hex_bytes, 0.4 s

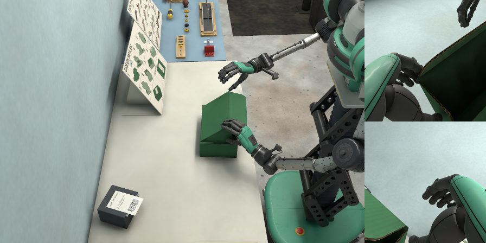R 155 1078 1352, -72 55 -42, -45 -83 -33, 64, tips 14 8 124, 21 87 125, 4 86 125, -12 87 121, -28 89 109. L 140 1138 1126, -79 33 52, 13 92 -37, 61, tips 16 -9 124, 21 -85 125, 4 -85 125, -12 -86 122, -28 -88 109. Base. Camera 2085, -3 69 72, 100 4 0

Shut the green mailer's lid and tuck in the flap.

AB28A66EC9918B98F35218008008008008008008008008008008008007FD8118018047FE7FD8008008005E0800800800800800800800800800800800800800800800800800800
